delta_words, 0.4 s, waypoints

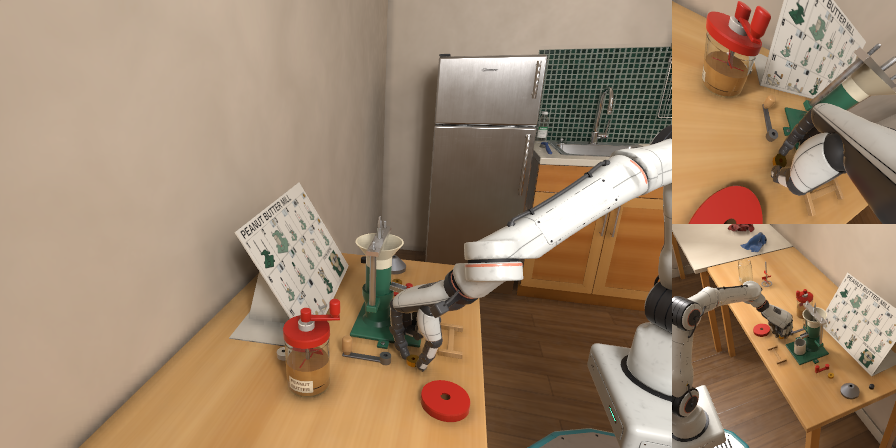R 152 547 708, 0 100 0, -62 0 78, 9, tips 21 45 176, 22 87 178, 9 62 95, -14 58 85, -30 57 76. Base. Camera 568, 0 34 94, 100 1 0

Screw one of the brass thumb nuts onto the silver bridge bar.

R left 3 up 54 away 2 ccw 1 close 9t502518495i503484495m500500495r499501496l500501496 B500500500
